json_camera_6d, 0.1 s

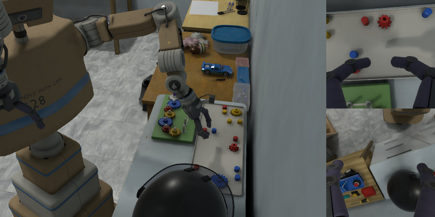R -324 72 737, 0 80 60, 56 -50 66, 126, tips 0 -74 146, 0 74 147. L 165 82 1216, 52 75 42, -22 59 -77, 31, tips 0 24 130, 0 -23 131. Base. Camera 856, 0 -80 -60
{"right": {"position": [-0.324, 0.072, 0.737], "rotation": [-0.825, -0.338, 0.452, 0.565, -0.498, 0.658], "gripper": 0.126, "thumb": [0.000, -0.074, 0.146], "index": [0.000, 0.074, 0.147]}, "left": {"position": [0.165, 0.082, 1.216], "rotation": [0.826, -0.307, -0.474, -0.224, 0.592, -0.774], "gripper": 0.031, "thumb": [0.000, 0.024, 0.130], "index": [0.000, -0.023, 0.131]}, "base": [0.000, 0.000, 0.000]}

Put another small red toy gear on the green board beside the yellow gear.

{"right": {"position": [-0.324, 0.072, 0.737], "rotation": [-0.825, -0.338, 0.453, 0.565, -0.498, 0.658], "gripper": 0.126, "thumb": [0.000, -0.074, 0.146], "index": [0.000, 0.074, 0.147]}, "left": {"position": [0.215, 0.102, 1.209], "rotation": [0.839, -0.377, -0.392, -0.099, 0.603, -0.792], "gripper": 0.031, "thumb": [0.000, 0.024, 0.130], "index": [0.000, -0.023, 0.131]}, "base": [0.000, 0.000, 0.000]}
